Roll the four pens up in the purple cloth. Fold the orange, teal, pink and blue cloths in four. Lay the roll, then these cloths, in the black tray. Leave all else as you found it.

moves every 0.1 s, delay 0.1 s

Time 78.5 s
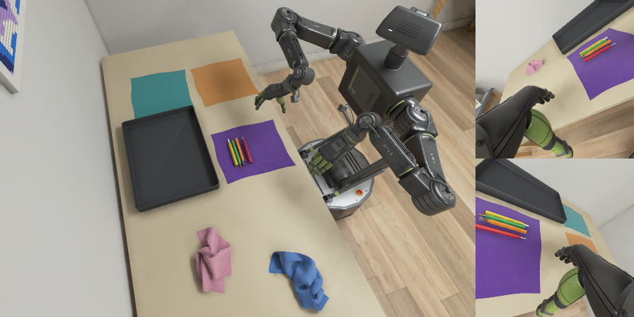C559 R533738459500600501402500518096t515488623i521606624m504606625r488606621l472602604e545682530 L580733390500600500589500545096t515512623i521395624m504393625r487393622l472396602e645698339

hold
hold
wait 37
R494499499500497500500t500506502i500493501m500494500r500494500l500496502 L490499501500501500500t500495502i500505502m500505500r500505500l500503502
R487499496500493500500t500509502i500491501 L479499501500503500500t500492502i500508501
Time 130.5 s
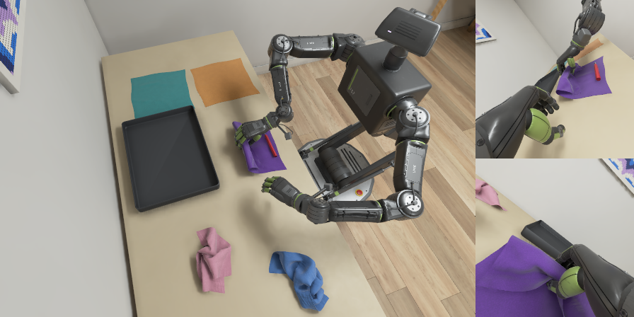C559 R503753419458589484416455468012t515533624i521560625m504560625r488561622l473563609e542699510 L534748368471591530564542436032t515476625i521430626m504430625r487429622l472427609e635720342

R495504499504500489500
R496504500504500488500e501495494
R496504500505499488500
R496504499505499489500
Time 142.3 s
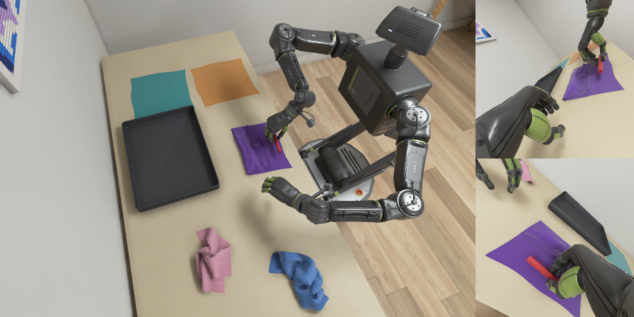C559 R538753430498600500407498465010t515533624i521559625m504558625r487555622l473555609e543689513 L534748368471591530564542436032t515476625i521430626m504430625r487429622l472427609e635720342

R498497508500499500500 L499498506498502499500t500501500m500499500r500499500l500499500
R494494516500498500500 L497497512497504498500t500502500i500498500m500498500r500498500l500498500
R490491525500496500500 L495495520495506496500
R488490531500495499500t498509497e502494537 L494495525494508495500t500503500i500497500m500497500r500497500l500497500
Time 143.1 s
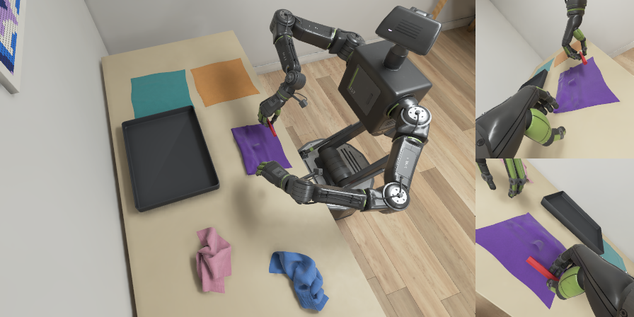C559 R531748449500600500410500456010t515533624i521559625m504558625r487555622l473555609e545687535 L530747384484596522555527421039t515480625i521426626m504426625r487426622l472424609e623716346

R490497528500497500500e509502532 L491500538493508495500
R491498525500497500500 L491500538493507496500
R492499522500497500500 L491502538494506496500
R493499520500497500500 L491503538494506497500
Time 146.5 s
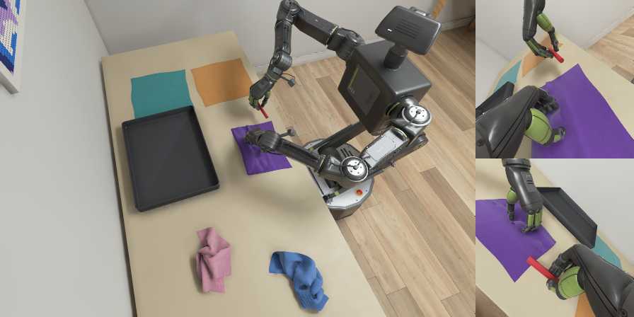C559 R522747471500600500415500448010t515533624i521559625m504558625r487555622l473555609e554690561 L521760425499600502537502407039t515480625i521426626m504426625r487425622l472424609e595714368

Lt501496500i500502500m500501500r500506500l500506500
Lt501491498i500505499m500502499
Lt500497500i500502500m500501500
Lt500493499i500504500m500503500r500503500l501503500
Lt500501500i500501500m500500501
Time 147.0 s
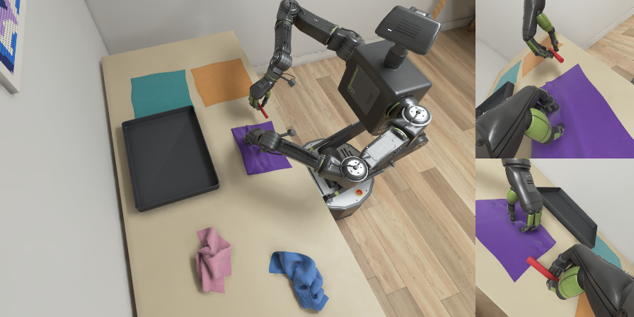C559 R522747471500600500415500448010t515533624i521559625m504558625r487555622l473555609e554690561 L521760425499600502537502407032t515475624i521429625m504427625r487431622l472429609e595714368

Lt500493499i500505499m500502500r500502500l500502500
Lt501488497i500508498m500504499r500502500l500502500
Lt501489498i500506499
Lt501490497i499506499m500505499r500502500l500502500
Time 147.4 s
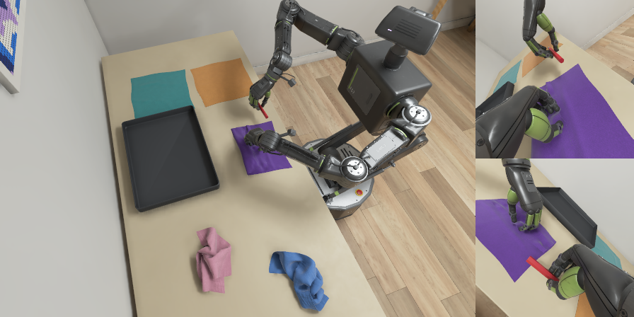C559 R522747471500600500415500448010t515533624i521559625m504558625r487555622l473555609e554690561 L521760425499600502537502407015t516464622i521437624m504431625r487434622l472432609e595714368

L501499500r500503500l500503500
Lt500494498i500504499m500503499r500503500
Li500503499m500503499r500503500l500503500
Lt500497500i500503500m500503500
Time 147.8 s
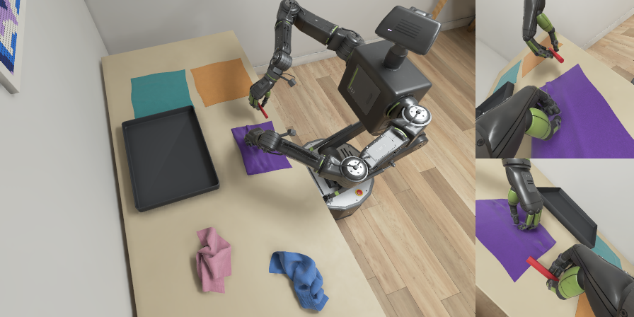C559 R522747471500600500415500448010t515533624i521559625m504558625r487555622l473555609e554690561 L521760425499600502537502407005t516458620i521440623m504435624r488437622l472435609e595714368

Lt500498500r500502500l500502500
Lt500498500i500502500m500502500
Lt500497499i500503499m500503499r500503500l500503500
Lt500496499i500504499m500502500
Lm500502500
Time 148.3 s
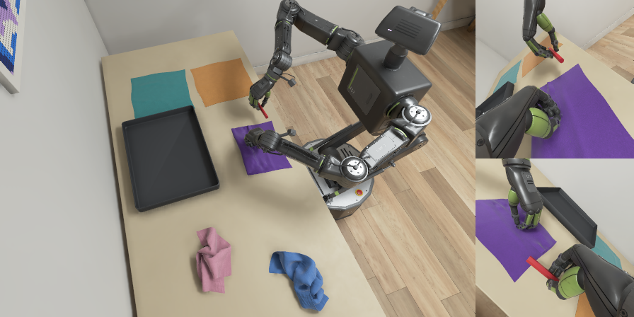C559 R522747471500600500415500448010t515533624i521559625m504558625r487555622l473555609e554690561 L521760425499600502537502407000t516456620i521442624m504439623r488440622l472438610e595714368

Lr500501500
Lt500495499i500505499m500502500r500502500l500501500
Ll500502500
hold
Lt501494498i500506498m500502500r500502500l500502500
hold
Li499507498l500502500
Lt501493498i499507498m500501500r500501500
hold
Li500507498m500502500r500501500
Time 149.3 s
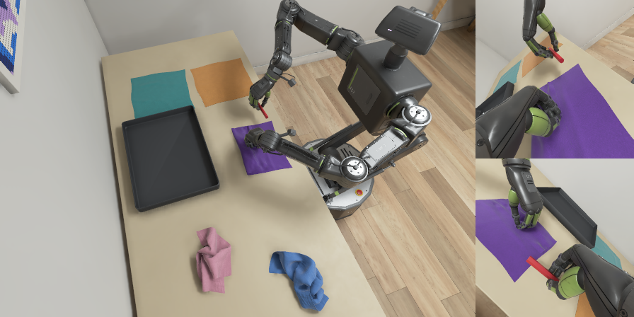C559 R522747471500600500415500448010t515533624i521559625m504558625r487555622l473555609e554690561 L521760425499600502537502407000t516455622i521442625m504443624r488445622l472443609e595714368

Lt501492497i500508498r500502500l501501500
L501498500i500509497
L500496499m500502499r500502500l500502500
L499493499t501494498
L499490499
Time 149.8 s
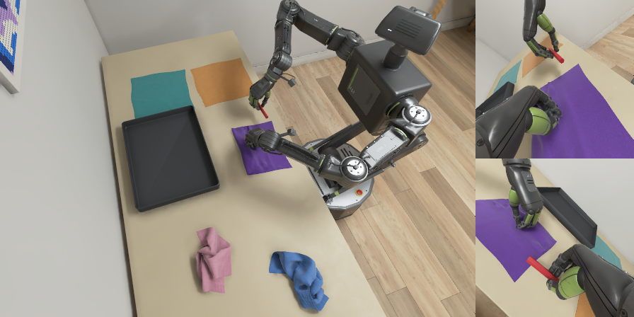C559 R522747471500600500415500448010t515533624i521559625m504558625r487555622l473555609e554690561 L521759425499600502537502407000t515452621i522445624m504444624r488447622l472445610e595714369

L499489499
L498489499i499507498m500502500
L498490499t501505504i499502501m500502502r500506500l500506500
L499492499r500503500l500505500
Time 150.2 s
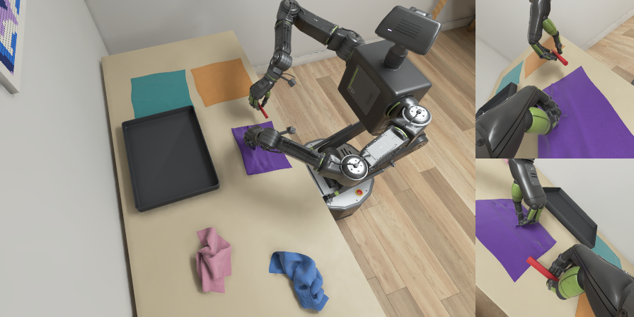C559 R522747471500600500415500448010t515533624i521559625m504558625r487555622l473555609e554690561 L520755425499600502537502407000t514452621i521445625m504445624r488447622l472445610e594712369

L500494499i500505500m500504501r500501500l501501500
Lt501498499i500504499m500501499
Lt501489496i500507497m500503498
Lt501491497i499506498m500502499
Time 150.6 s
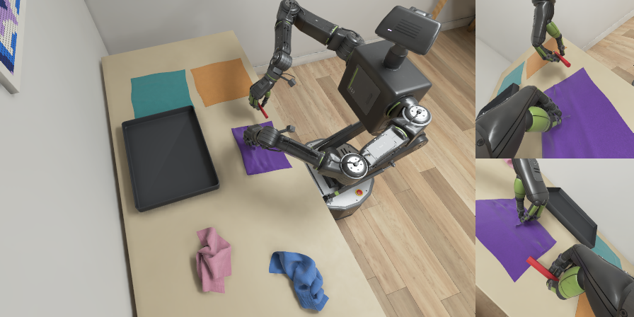C559 R522747471500600500415500448010t515533624i521559625m504558625r487555622l473555609e554690561 L519753424499600502537502407000t515457624i521447626m504447625r487450622l473448610e594711369

Lt501496499i499504499m500501500
Lt501498499i499503499
L502501500t501501500i500501499m500499500r500497500l500497500
L503503501t501506500i500497499m500496500r500494500l500495500
L504505501t501519501i500486500m500486501r500480501l498483500
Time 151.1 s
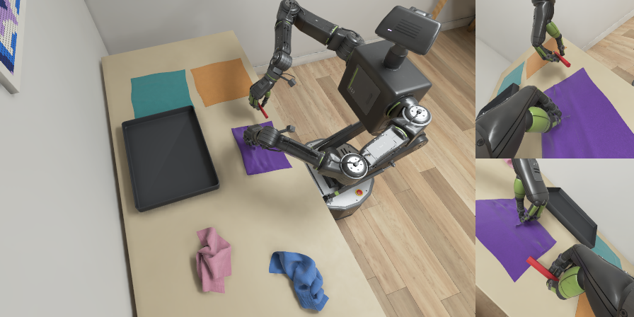C559 R522747471500600500415500448010t515533624i521559625m504558625r487555622l473555609e554690561 L519753425499600502537502407000t514456624i521446626m504447625r487449622l473447610e594711369

L504506501t501509500i500495500m500494500r500493500l500493500
L504507501501500501500t500516500i500486500m500487500r500487499l500490500
L503508501t500513500i500487500m500487500r500491499l501488499
L502508500t500512500l500487499
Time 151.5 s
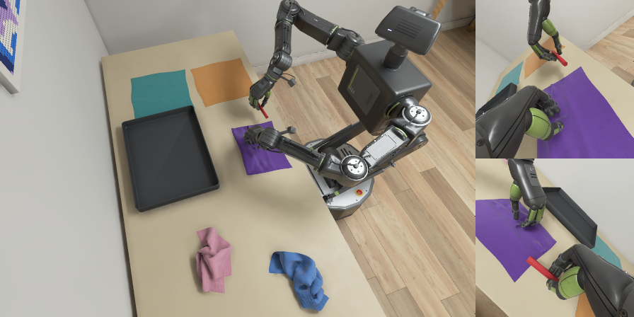C559 R522747471500600500415500448010t515533624i521559625m504558625r487555622l473555609e554690561 L521756425499600502537502407017t515470625i521437626m504437625r487436622l472435610e595713368

L502507500r500493500
L502506500
Rt498509497i500494498m500496498r500499500 L502504500
hold
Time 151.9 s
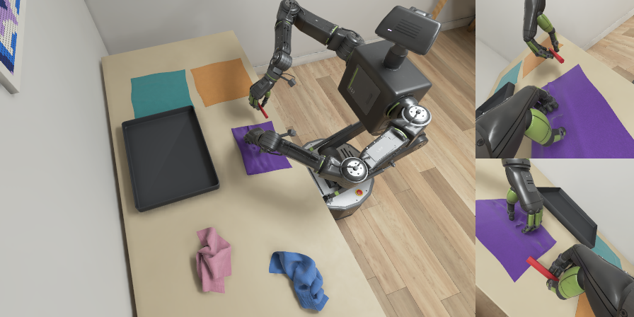C559 R522747471500600500415500448010t515533624i521559625m504558625r487555622l473555609e554690561 L521760425499600503537503407041t515481625i521425626m504425626r487425622l472423609e595715368

L501501500
hold
hold
Lt500498500i500501500m500501500r500505500l501505500
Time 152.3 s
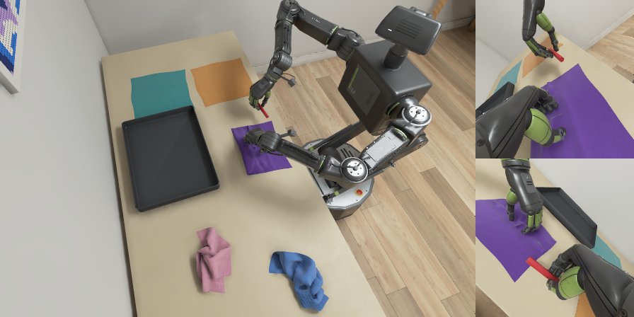C559 R522747471500600500415500448010t514533624i521558625m503557625r487555622l473555609e554690561 L521760426499600502537503407041t515481624i521425626m504425626r487424622l472423609e595715368

Li500502500m500502500r500502500l501502500
L501502500i500501500m500501500r500506500l500505500
Lt501491499i500504499m500503499l500504500
Lt501485497i500507498m500504498r500504500
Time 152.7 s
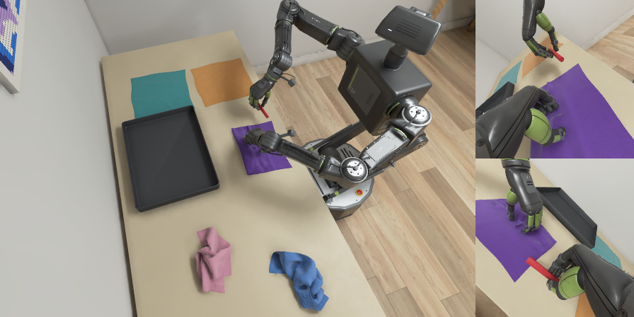C559 R522747471500600500415500448010t514533624i521558625m503557625r487555622l473555609e554690561 L521760426499600502537503407039t515481624i521426626m504426626r487429622l472427609e595715368

Rt499509498m501497499r501497499 Lt502482496i500509498m500505498
Lt501486497i500507499m500504499r500502500l500502500
Li500505500m500504500r500503500l500503500
Li500504500m500504500r500504500l500504500
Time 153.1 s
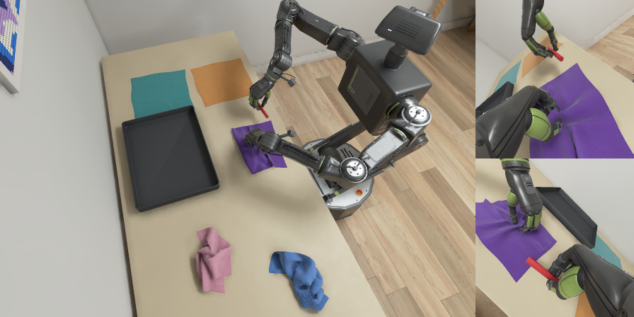C559 R522747471500600500415500448010t514532624i521558625m504557625r488555622l473555609e554690561 L521761426499600502537503407014t516462621i521435624m504432624r488432622l472430609e595716368

Lt500496499i500504499m500504500r500504500l500504500
Lt500498500i500503500r500504500l500504500
Lt500496499i500503499m500503500l500503500
Li500503500r500503500l500503500
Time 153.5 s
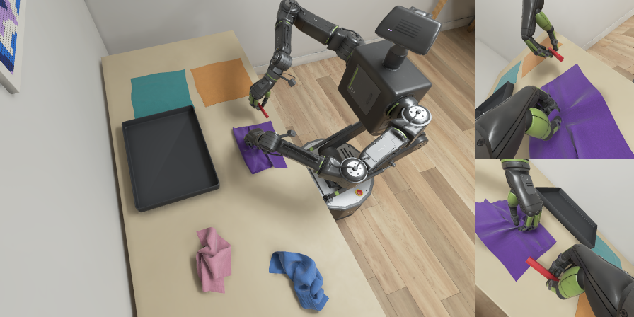C559 R522747471500600500415500448010t514532624i521558625m504557625r488555622l473555609e554690561 L521761426499600503537503407006t516459620i521439623m504436624r488437622l472435609e595716368

Lt500496499i500503500m500503500
Li500503500r500502500l500502500
Lt500497500i500503500m500503500r500502500l500502500
Lt500496499i500504499r500503500l500503500
Rt500510497i500496499r500498499 Lm500503500
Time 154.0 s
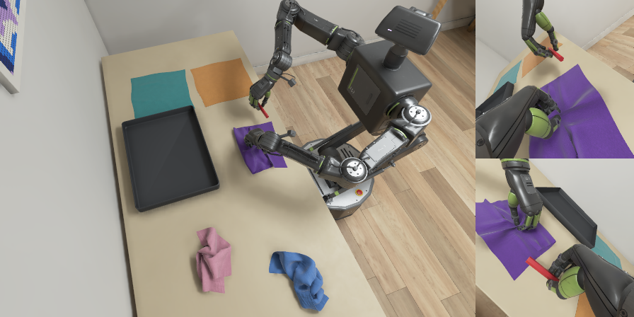C559 R522747471500600500415500448010t514532624i521558625m504557625r488555622l473555609e554690561 L521761426499600503537503407001t516456620i521442624m504440624r488440622l472438609e595716368

Lt500495499i500505499r500503500l500503500
Lm501502500
Lt500494498m501502499r500502500l500502500
Li499506498m500503499r500502500l500502500
Lt501493497
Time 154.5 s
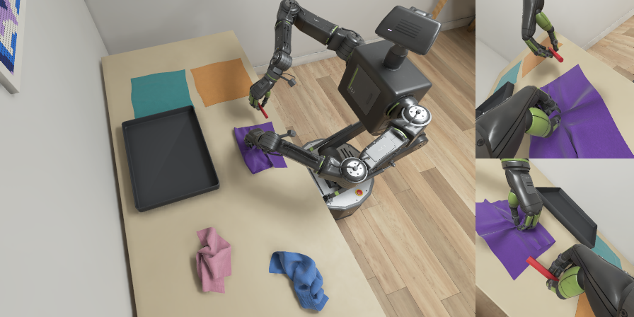C559 R522747471500600500415500448010t515533624i521559626m504557625r487555622l473555609e554690561 L521761426499600503537503407000t516456621i521442624m505442624r488443622l472442609e595716368

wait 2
Lr500501500
Li500507498
hold
Lm500502500
Ll500501500
hold
Lt501492497m501502499r500501500
L501498499
L500496499
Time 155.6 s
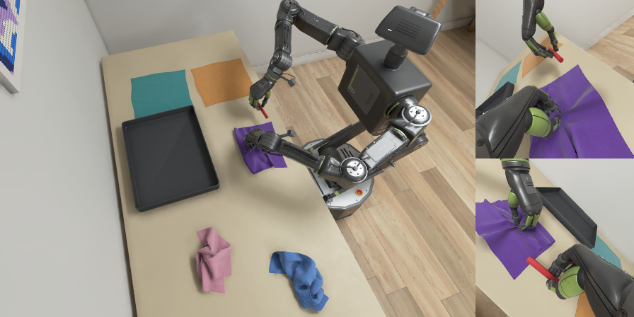C559 R522747471500600500415500448010t515533624i521559626m504557625r487555622l473555609e554690561 L521761426499600503537503407000t516456621i521442624m504443624r488445622l472444609e595716368

L499493499m500502499
L498489499
L498488498
L498488499
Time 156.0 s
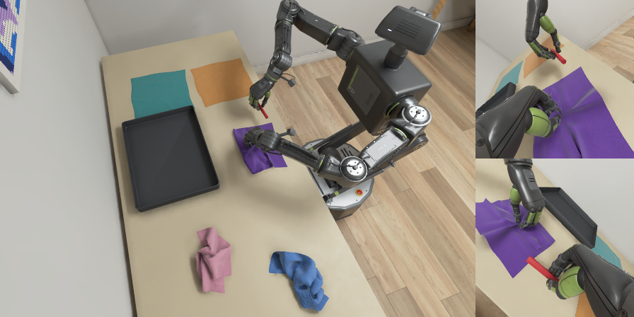C559 R522747471500600500415500447010t515533624i521559626m504557625r487555622l473555609e554690561 L520757425499600503537503407000t516456621i521442625m504443624r488446622l472444609e595714369

L498489499
L498491499
L499495499
hold
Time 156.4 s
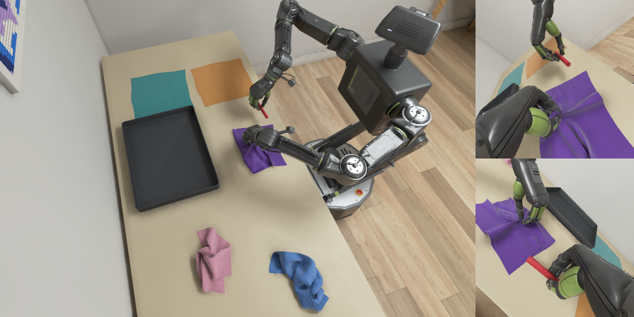C559 R522747471500600500415500448010t515533624i521559626m504557625r487555622l473555609e554690561 L519754425499600503537503407000t516456621i521442625m504443624r488446622l472444609e594713370

hold
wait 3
L502500500
L503503500
L504506500
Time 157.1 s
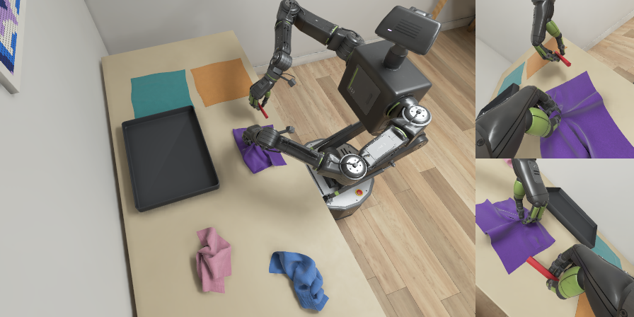C559 R522747471500600500415500448010t515533624i521559626m504557625r487555622l473555609e554690561 L519754425499600503537503407000t516456621i521442625m504443624r488446622l472444609e594713370

L504508501
L504508501
L505508501
L504507500e500501499
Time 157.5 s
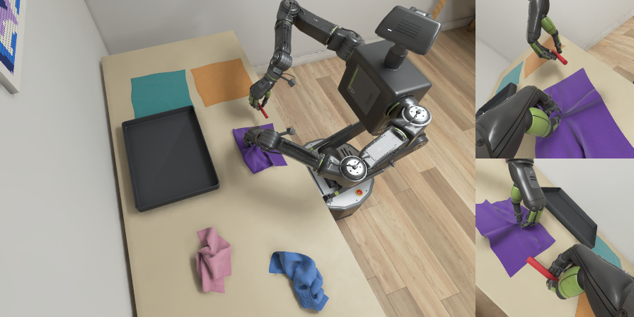C559 R522747471500600500415500448010t515533624i521559626m504557625r487555622l473555609e554690561 L520758425499600503537503407000t516456621i521442625m504444624r488446622l472444609e595715369

L503505500
hold
L502500500
hold
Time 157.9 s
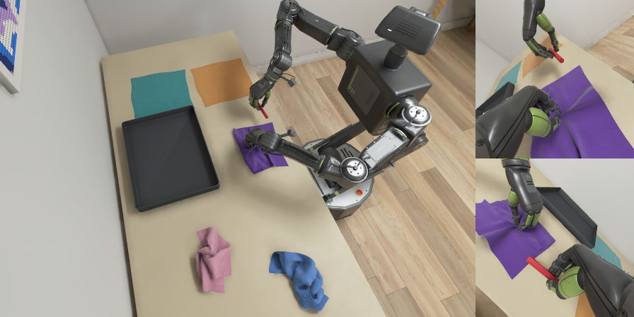C559 R522747471500600500415500448010t515533624i521559626m504557625r487555622l473555609e554690561 L521760426499600503537503407000t516456621i521442625m504444624r488446622l472444609e595715368

hold
hold
Lt500494498m500501500
Lt500502500i500501499m500498500r500495500l500496501
Lt499511502i500495500m500493501r500492500l500492500
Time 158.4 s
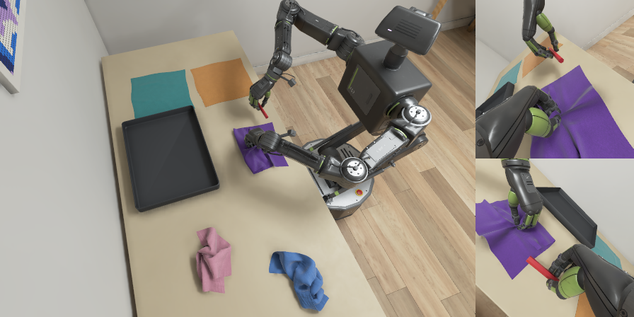C559 R522747471500600500415500448010t515533624i521559626m504557625r487555622l473555609e554690561 L521760426499600503537503407000t516456621i521442625m504444624r488446622l472444609e595715368

Lt499515503i500492501m500491501r500489500l500490500
Lt499514502m500493501
Lt500507502l501495500
hold
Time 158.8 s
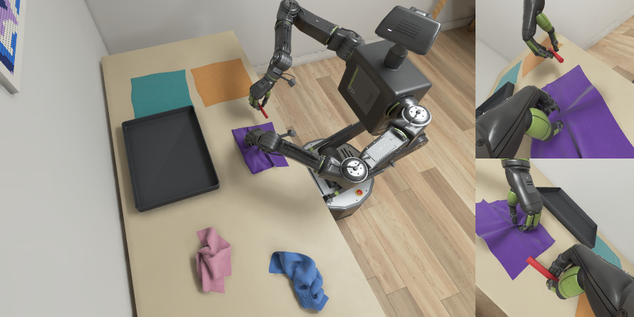C559 R522747471500600500415500448010t515533624i521559626m504557625r487555622l473555609e554690561 L521760425499600503537503407019t515469624i521436625m504435625r488436622l472434609e595715368

hold
hold
Lt500501499
hold
hold
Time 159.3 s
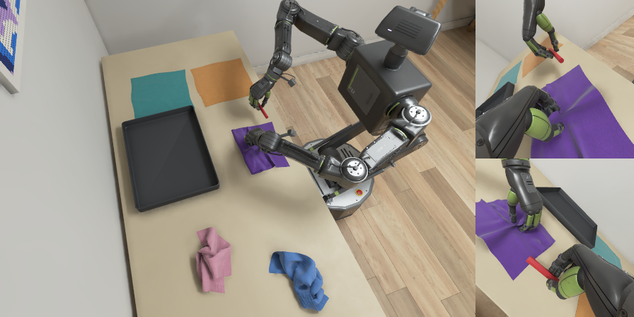C559 R522747471500600500415500448010t515533624i521559626m504557625r487555622l473555609e554690561 L521760426499600503537503407022t515471624i521435625m504434625r488434622l473432609e595715368

hold
hold
Ri500494498m500498499 L501497500i500501500r500503500l500504500
L500495500t500496499i500503499m500501499r500506500l500506500
L499493499t501492498i500505498m500502499
